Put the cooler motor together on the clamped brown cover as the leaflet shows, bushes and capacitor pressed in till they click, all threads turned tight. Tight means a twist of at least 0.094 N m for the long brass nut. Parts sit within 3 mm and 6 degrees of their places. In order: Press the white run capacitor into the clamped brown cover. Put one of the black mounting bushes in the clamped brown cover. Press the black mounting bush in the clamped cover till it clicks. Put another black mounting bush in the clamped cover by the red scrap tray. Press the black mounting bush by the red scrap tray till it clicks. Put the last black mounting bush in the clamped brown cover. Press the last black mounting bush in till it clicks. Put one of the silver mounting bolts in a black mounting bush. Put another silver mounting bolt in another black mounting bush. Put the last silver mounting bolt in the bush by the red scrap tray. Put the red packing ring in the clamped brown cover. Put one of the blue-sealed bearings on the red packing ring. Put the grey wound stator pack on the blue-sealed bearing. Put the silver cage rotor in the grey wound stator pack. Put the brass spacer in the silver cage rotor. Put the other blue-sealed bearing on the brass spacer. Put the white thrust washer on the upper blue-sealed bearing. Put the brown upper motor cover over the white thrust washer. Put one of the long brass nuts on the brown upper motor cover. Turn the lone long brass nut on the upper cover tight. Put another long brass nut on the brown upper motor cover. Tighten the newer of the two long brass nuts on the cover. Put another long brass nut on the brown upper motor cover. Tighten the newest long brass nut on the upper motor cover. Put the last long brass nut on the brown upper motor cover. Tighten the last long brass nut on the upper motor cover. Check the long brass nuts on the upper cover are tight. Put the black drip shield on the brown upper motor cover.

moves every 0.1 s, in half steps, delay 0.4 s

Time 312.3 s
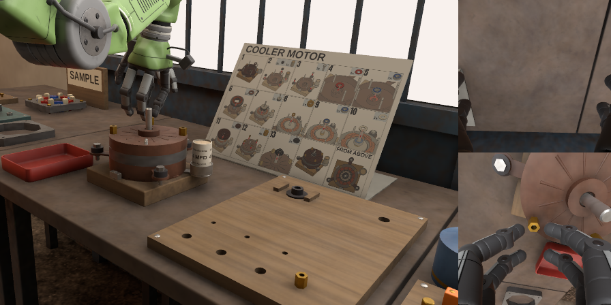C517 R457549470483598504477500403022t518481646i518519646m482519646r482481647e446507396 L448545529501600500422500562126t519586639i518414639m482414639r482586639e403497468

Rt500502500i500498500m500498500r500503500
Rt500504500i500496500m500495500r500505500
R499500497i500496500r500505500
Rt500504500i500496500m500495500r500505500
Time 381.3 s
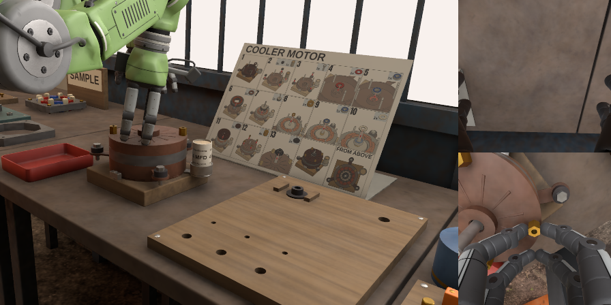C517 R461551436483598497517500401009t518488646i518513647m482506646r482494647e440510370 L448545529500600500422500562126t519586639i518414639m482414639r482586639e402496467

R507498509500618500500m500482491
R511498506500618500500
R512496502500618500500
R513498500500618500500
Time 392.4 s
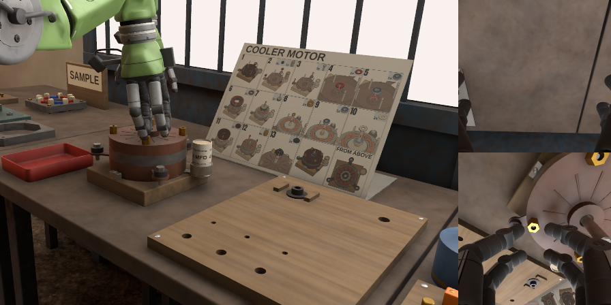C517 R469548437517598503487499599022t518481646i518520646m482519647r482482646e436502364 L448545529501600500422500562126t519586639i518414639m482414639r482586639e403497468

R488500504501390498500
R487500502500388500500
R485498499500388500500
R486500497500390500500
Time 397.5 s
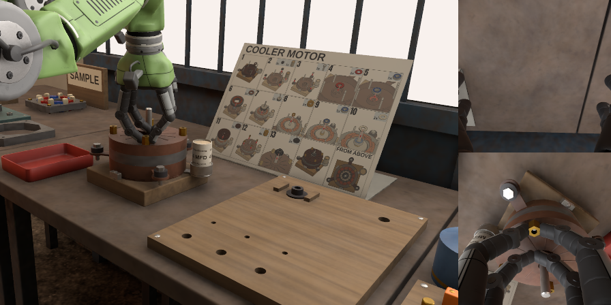C517 R466552441503598517401500514006t519489645i518511645m482504645r482495645e436511361 L448545529501600500422500562126t519586639i518414639m482414639r482586639e403497468

hold
R502498494500528500500
R505498493500556500500
R505498491500566500500
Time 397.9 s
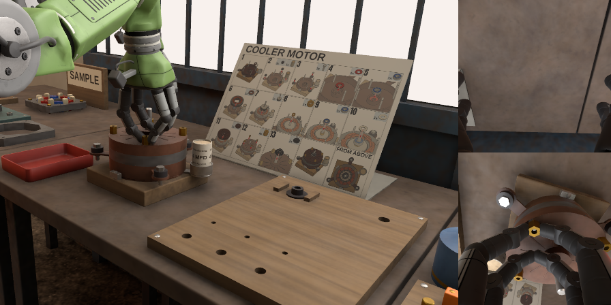C517 R467552441507598516407500537006t519489645i518511645m482504645r482495645e436510361 L448545529501600500422500562126t519586639i518414639m482414639r482586639e403497468

R503498491502560501500
R500498494500538500500
R499498496500514500500
hold
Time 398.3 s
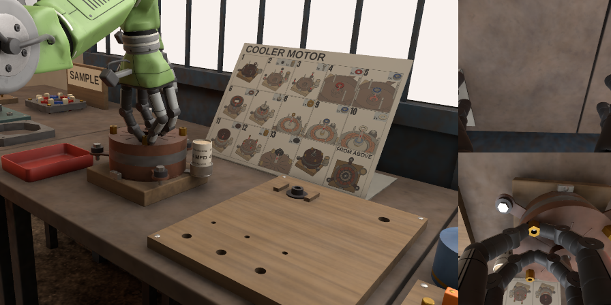C517 R468552440511598514419500559006t519489645i518511645m482504645r482495645e435509361 L448545529501600500422500562126t519586639i518414639m482414639r482586639e403497468

hold
R500498494500528500500e502500507
R501498492500554500500
R501498490500564500500
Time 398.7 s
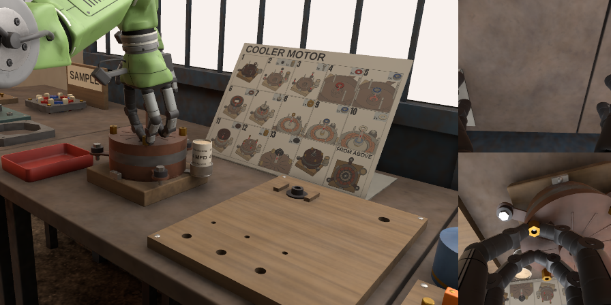C517 R469552439514598512435500576006t518489645i518511645m482504645r482495645e435508361 L448545529501600500422500562126t519586639i518414639m482414639r482586639e403497468

R500498489500562500500
R498498493500540500500
hold
hold
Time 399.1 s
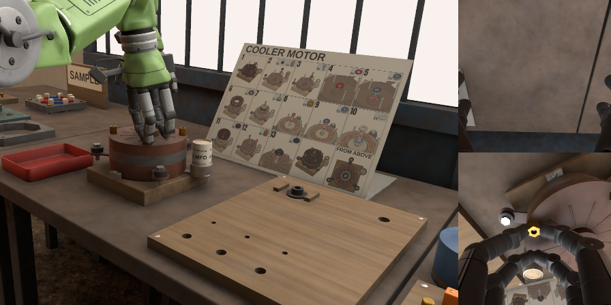C517 R469552438516598508456500590006t518489645i518511645m482504645r482495645e435508362 L448545529500600500422500562126t519586639i518414639m482414639r482586639e403497468

hold
R498496499t500515493i501478490m500478488r500521489
R498494499t500499500i500499500m500499500r500501500
R498492499i500501500m500501500r500499500
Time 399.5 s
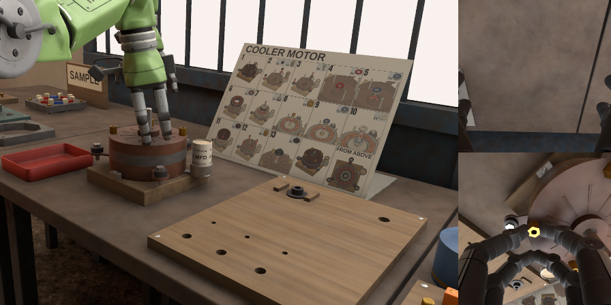C517 R470552437518598504478500598006t518489645i518511645m482504645r482495645e436506363 L448545529501600500422500562126t519586639i518414639m482414639r482586639e403497468

R499488497t500499499i500501499m500501499r500499499
R499472497t500499499i500501499m500501499r500499499
R496456501500498500500t500499500i500502500m500502500r500498500
R478446515500486500500t501495501i500506501m500510501r500491501
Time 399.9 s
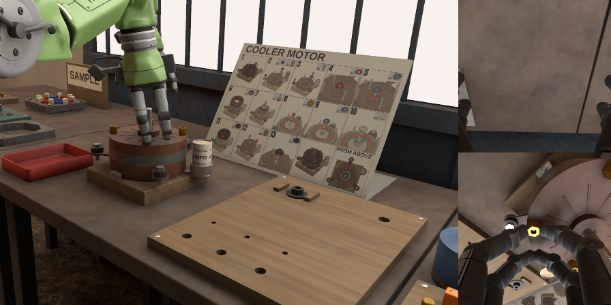C517 R469551437518598504478500598010t517486646i518513646m482506646r482493646e436505363 L448545529501600500422500562126t519586639i518414639m482414639r482586639e403497468

R456446533500470500500t501496501i500505501m500511501r500491501
R435464553500454500500r500492501
R421494563499446502500m500505500
R432530555499454502500
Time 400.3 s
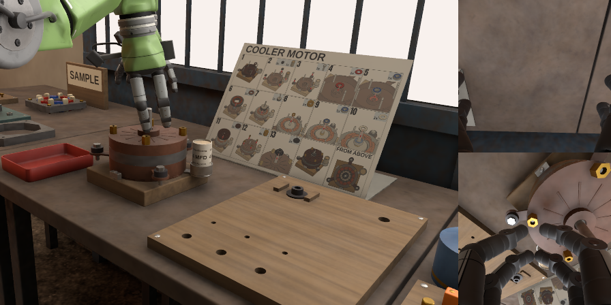C517 R469544438518598504476500597013t517485646i518514645m482508646r482491645e436503364 L448545529501600500422500562126t519586639i518414639m482414639r482586639e403497468

R456556535500470500500
R478560514502484501500
R493550502
R499528496
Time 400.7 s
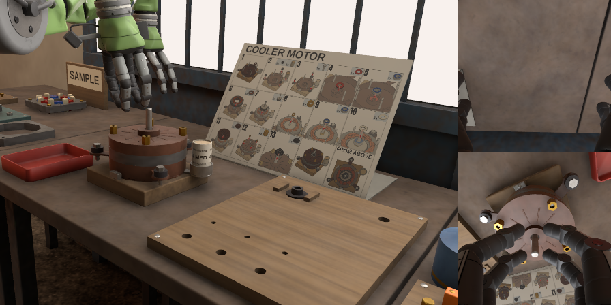C517 R454539450515598510446500584020t518482646i518518646m482518647r482482646e435501370 L448545529501600500422500562126t519586639i518414639m482414639r482586639e403497468

R501508496
hold
hold
Rr500499500
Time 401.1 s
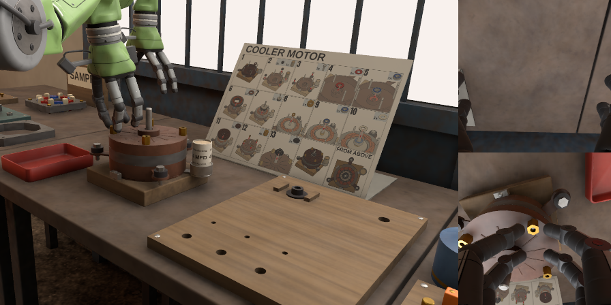C517 R450551454514598511437500578020t518481646i518518646m482519646r482482647e434506371 L448545529501600500422500562126t519586639i518414639m482414639r482586639e403497468

hold
hold
R499500496i500501501r500498501
hold
hold
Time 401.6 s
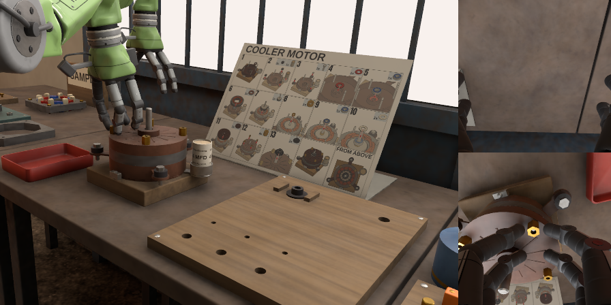C517 R450551454514598511437500578021t518481646i518518646m482519646r482482646e434506371 L448545529501600500422500562126t519586639i518414639m482414639r482586639e403497468

hold
Rt500505500i500494499m500495500r500504500
hold
Rt500505500i500494500m500495500r500505500
Rt500505500i500496500m500495500r500505500
Rt500505500i500501500m500495500r500505500
Rt500499500i500501500m500495500r500505500
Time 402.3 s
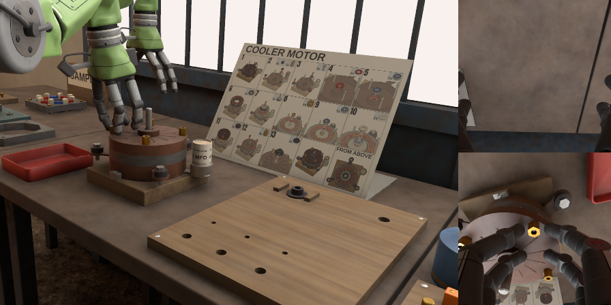C517 R450551453514598511437500578019t518483646i518518647m482518647r482483646e434506371 L448545529501600500422500562126t519586639i518414639m482414639r482586639e403497468

Rm500495500r500505500
Rm500495500r500505500
Rt500501500i500498500m500499500r500501500
Rt500513495i500482493m500484492r500515492
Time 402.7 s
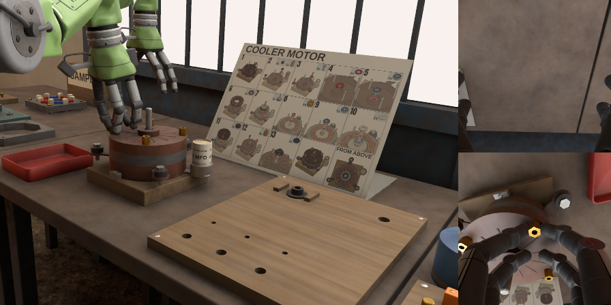C517 R450551453514598511437500578011t518488647i518515647m482511647r482489647e434506371 L448545529501600500422500562126t519586639i518414639m482414639r482586639e403497468

Rt500524488i500468482m500470480r500530480
Rt500530481i500460472m500462470r500538470
R501498496500514500500t500524487i500467480m500469479r500531479
R504498495500538500500t500517492i500476487m500478487r500522487
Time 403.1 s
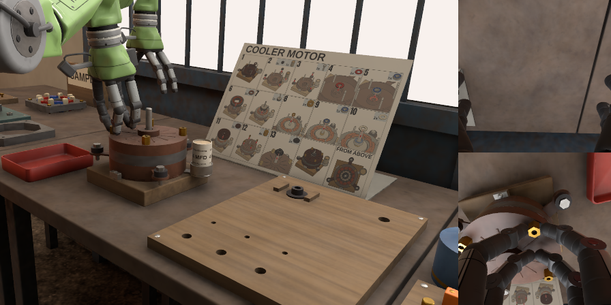C517 R450551453514598511437500578011t518487647i518514647m482507647r482493647e434506371 L448545529501600500422500562126t519586639i518414639m482414639r482586639e403497468

R504500495500542500500t501512494i500481491m500484491r500517491
R503500497500524500500t501514493i500479490m500481490r500519490
Rt501518491i500475487m500477486r500523487
Rt501522489i500471484m500473483r500527483
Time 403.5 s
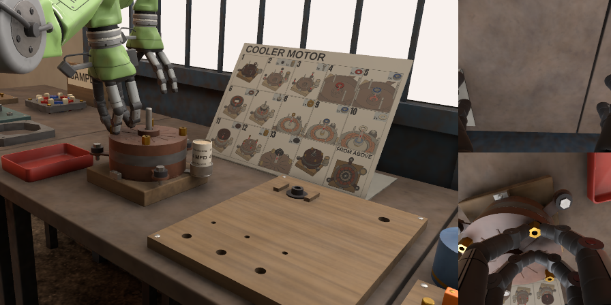C517 R451552453514598510443500582006t518489646i518512646m482505645r482495645e434505372 L448545529501600500422500562126t519586639i518414639m482414639r482586639e403497468

Rt501524487i500468481m500469480r500530480
R501498498t501513494i500483492m500483491r500516491
R501496498t500499500i500499500m500500501r500500501
R501492498t500499500i500501500m500501500r500499500
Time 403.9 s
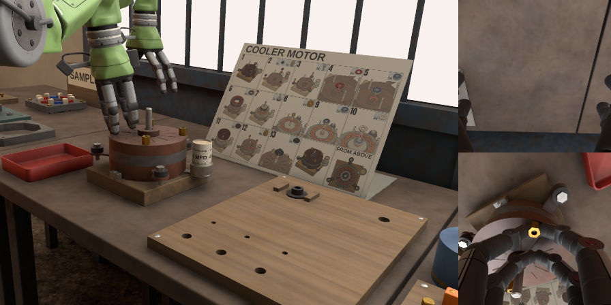C517 R451552453516599507456500590007t517489646i518512646m482505645r482495645e434504373 L448545529501600500422500562126t519586639i518414639m482414639r482586639e403497468

R501488498500500500500t500498500i500501500m500502500r500499500
R501472496t500498499i500501499m500502499r500499499
R503450497500502500500t500498499i500502499m500502499r500498499e502490513 Le500498500
R528436499500508500500t501495500i500505500m500509500r500490500
R566436504500518500500t501497501i500504501m500510501r500490501
R597456507500526500500t501498501
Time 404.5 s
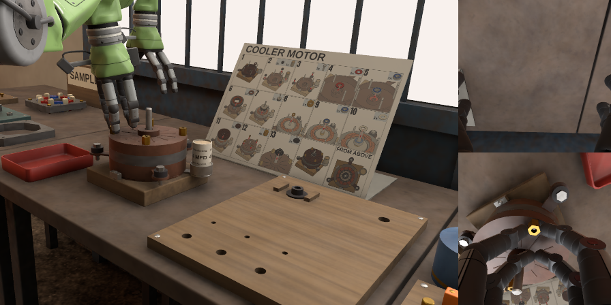C517 R451550453516599507456500590012t517486646i518514647m482508646r482493646e434503373 L448545529501600500422500562126t519586639i518414639m482414639r482586639e403497468

R616488509500530500500r500496501
R612522507500530500500i500501500
R592554505501524498500
R559566500501516498500m500501500r500499500
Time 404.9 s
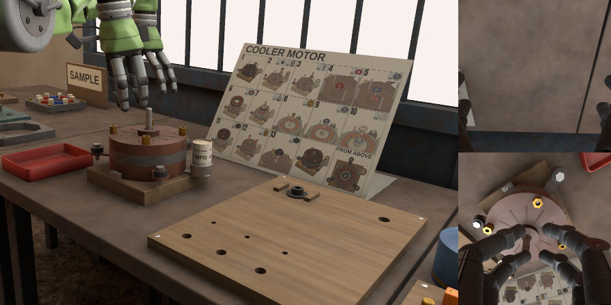C517 R458538453516599507462500593020t518482646i518518646m482514646r482486645e436500376 L448545529501600500422501562126t519586639i518414639m482414639r482586639e403497468

R526562498
R505544498
R497522497
R497506497501500498500
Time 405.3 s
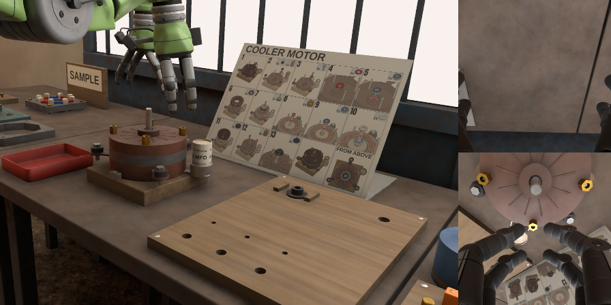C517 R481542455516599502482500598021t518481647i518519647m482518646r482482646e444499383 L448545529501600500422500562126t519586639i518414639m482414639r482586639e403497468

hold
hold
Rt500505500i500496500m500496500r500504500
hold
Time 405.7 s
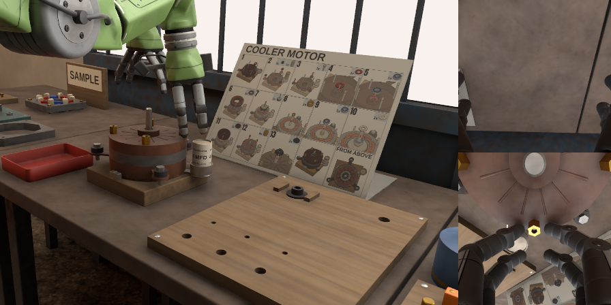C517 R484551455517599502485500599021t518481647i518519646m482519646r482481646e445502383 L448545529501600500422500562126t519586639i518414639m482414639r482586639e402497467

Rt500506500i500496500m500496500r500504500
Rt500505500i500496500m500496500r500504500
Rt500505500i500496500m500496500r500504500
Rt500501499i500495500m500496500r500504500
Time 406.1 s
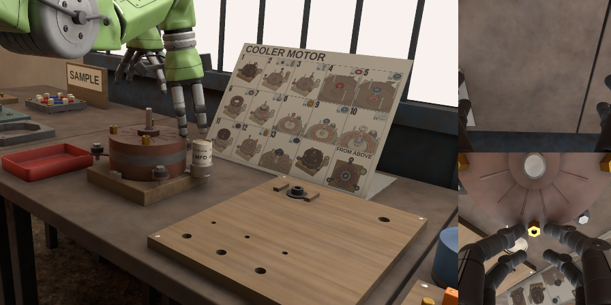C517 R484551455517599502486500599016t518485647i518516646m482516646r482484646e445502383 L448545529501600500422500562126t519586639i518414639m482414639r482586639e403497468

Rt500500499i500501500m500496500r500504500
Rm500496500r500504500
Ri500501500m500496500r500505500
Rm500496500r500505500
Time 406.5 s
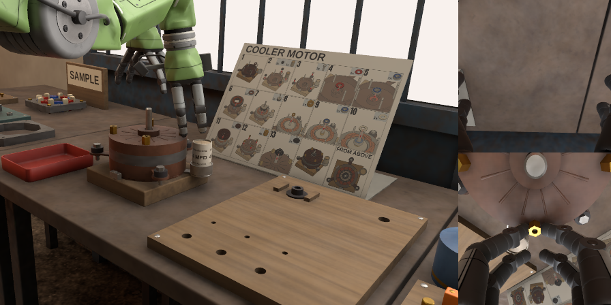C517 R484551455517599502486501599010t518488647i518514647m482512646r482488646e445502383 L448545529501600500422500562126t519586639i518414639m482414639r482586639e403497468

Ri500499500m500499500r500501500
Rt500512495i500483493m500485492r500515492
Rt500523488i500468482m500470480r500530480
Rt500530482i500460473m500462471r500538471
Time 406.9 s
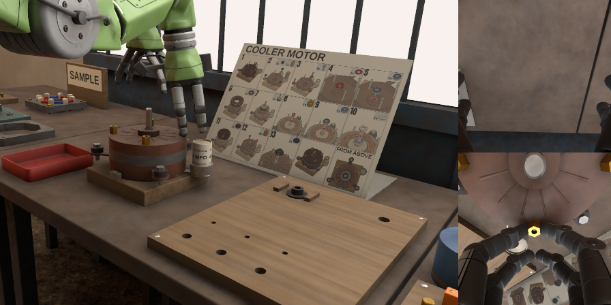C517 R484551455517599502486500599011t518487647i518514646m482508646r482493647e445502383 L448545529501600500422500562126t519586639i518414639m482414639r482586639e403497468

R499500496501514498500
R498498493503538499500
R498498493502542501500
R499498496500522500500t501528483
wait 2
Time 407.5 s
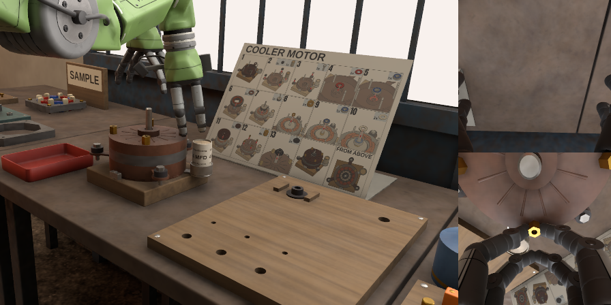C517 R484552455518598501493500600006t518489646i518511645m482505645r482496645e445502383 L448545529501600500422500562126t519586639i518414639m482414639r482586639e403497468

hold
hold
hold
hold
hold
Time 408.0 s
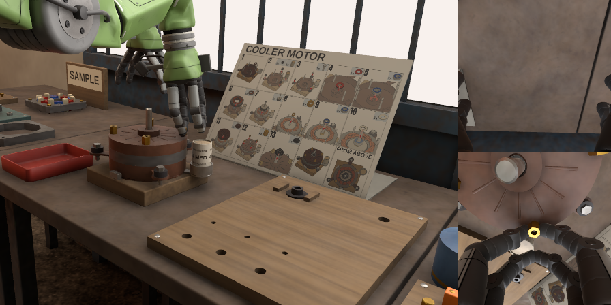C517 R484552454517598499507500600006t517489646i518511645m482505645r482496645e445501384 L448545529501600500422500562126t519586639i518414639m482414639r482586639e403497468

R499496497t501515493i499478490m500479489r500521489
R499494497t500501500i500499500m500499500r500501500
R499490497t500499500i500501500m500501500r500499500
R499484497t500499499m500501499r500499499
R493468502500504500500t500499499i500501499m500501499r500499499
R484454509500510500500t500498499i500502499m500502499r500498499
R456456529500526500500t501495501i500505501m500509501r500490501e493470533
R428474547500544500500i500504501m500510501r500490501e487468549
R420502553500548500500i500503501r500491502
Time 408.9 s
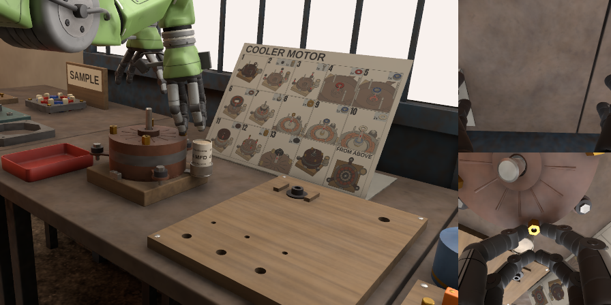C517 R484549454518598499508500600011t517486646i518513646m482507645r482493645e445499384 L448545529501600500422500562126t519586639i518414639m482414639r482586639e403497468

R428528547502544501500t501499500m500504501r500496501
R457546527502528501500m500502501r500498500
R485546507i500501500r500499500
R497530497m500501500
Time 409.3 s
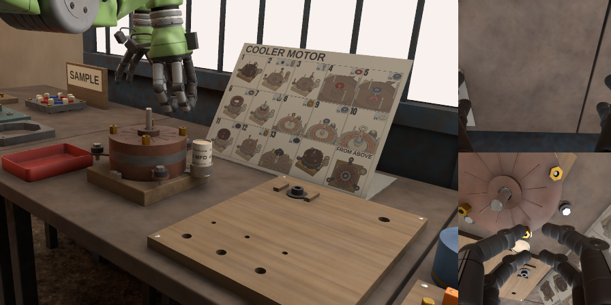C517 R473542462517598495531500595019t518482646i518517646m482516646r482484646e442493393 L448545529501600500422500562126t519586639i518414639m482414639r482586639e403496467

hold
hold
hold
Rt500502500i500497500m500498500r500503500
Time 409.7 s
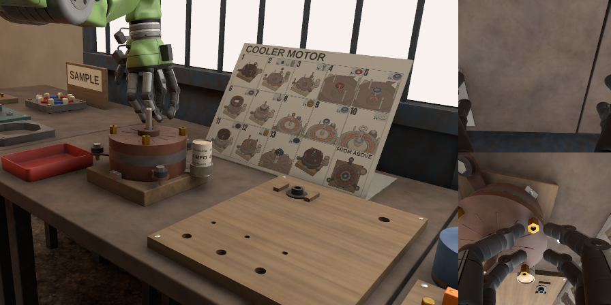C517 R465550467516598491546500589021t518481646i518518647m482518647r482482646e441493397 L448545529501600500422501562126t519586639i518414639m482414639r482586639e402496467

Rt500504500i500495500m500495500r500505500
Rt500504500r500505500
Rt500504500i500495500m500495500r500505500
Rt500504500i500495500m500495500r500505500
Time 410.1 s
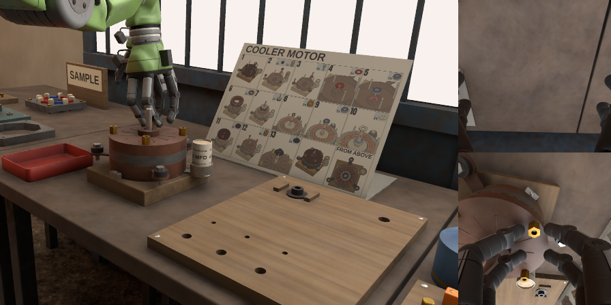C517 R465551467516598492546500589021t519482646i518519647m482519646r482482647e441494396 L448545529501600500422500562126t519586639i518414639m482414639r482586639e402496467

Rt500502500i500495500m500495500r500505500
Rt500499500i500500499m500495500r500505500
Ri500500499m500495500r500505500
Rm500495500r500505500
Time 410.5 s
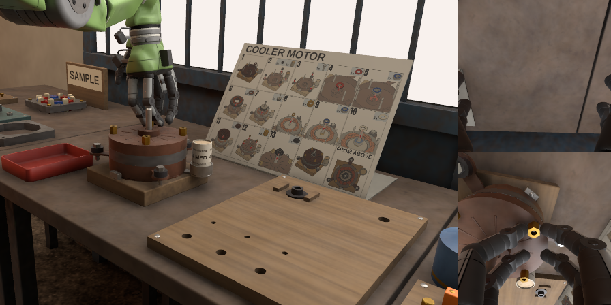C517 R465551467516598492546500589011t519486646i518513647m482513647r482487647e441494396 L448545529501600500422500562126t519586639i518414639m482414639r482586639e402496467

Rt500505498i500492497m500493497r500507497
Rt500517492i500476488m500478487r500522486
Rt500527486i500463477m500465475r500535474
R499498496500504500500t500528483i500460472m500462471r500538470
